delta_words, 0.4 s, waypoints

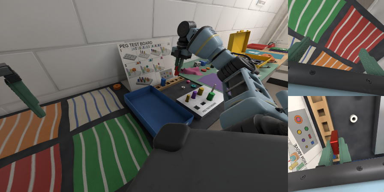R 214 243 607, -1 100 0, 58 1 -81, 13. L -231 132 80, 0 100 0, -58 0 -81, 110. Base. Head -54 37. Camera 371, 0 60 80, 100 0 0

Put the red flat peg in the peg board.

R right 27 down 30 near 32 cw 1 close 12 L right 0 E501500
